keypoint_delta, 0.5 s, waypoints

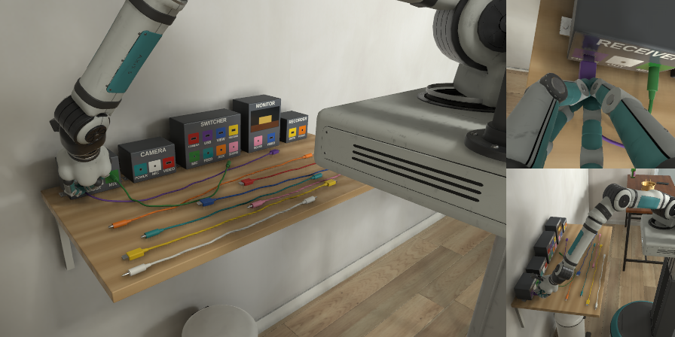R -374 368 789, -32 77 55, 93 35 5, 0, tips 0 -9 145, 6 -3 149, 8 7 147, -1 4 149, -10 -4 147. Base. Camera 1336, 0 38 93, 100 -1 0

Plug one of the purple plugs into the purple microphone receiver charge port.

R491497511441478498556522504t500534468i449517436m468461441r530456436l546516443 B500500500
